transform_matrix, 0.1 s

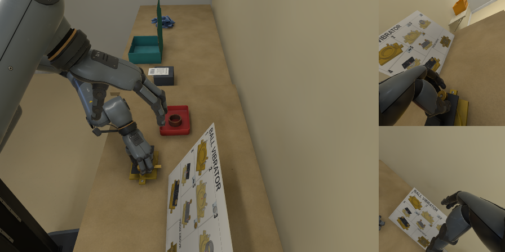R 483 -147 473, 0 0 -100, 100 0 0, 96, tips 17 -13 122, 29 106 123, 6 107 125, -18 107 121. L 447 51 63, -1 -1 -100, -62 79 0, 31, tips 18 -22 124, 26 -69 125, 6 -70 124, -13 -41 61. Base. Camera 551 -532 778, 9 73 -68, 99 -13 -1
right matrix: 0.000 1.000 -0.001 0.483 1.000 0.000 0.000 -0.147 0.000 -0.001 -1.000 0.473; gripper: 0.096; thumb: 0.017 -0.013 0.122; index: 0.029 0.106 0.123; middle: 0.006 0.107 0.125; ring: -0.018 0.107 0.121
left matrix: -0.786 -0.618 -0.008 0.447 -0.618 0.786 -0.007 0.051 0.011 -0.001 -1.000 0.063; gripper: 0.031; thumb: 0.018 -0.022 0.124; index: 0.026 -0.069 0.125; middle: 0.006 -0.070 0.124; ring: -0.013 -0.041 0.061
base: 0.000 0.000 0.000

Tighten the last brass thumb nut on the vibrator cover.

right matrix: 0.000 1.000 0.000 0.483 1.000 0.000 0.000 -0.148 0.000 0.000 -1.000 0.473
left matrix: -0.412 -0.911 0.005 0.448 -0.911 0.412 -0.010 0.051 0.008 -0.008 -1.000 0.065; gripper: 0.032; thumb: 0.017 -0.022 0.124; index: 0.025 -0.072 0.124; middle: 0.006 -0.071 0.124; ring: -0.013 -0.040 0.066
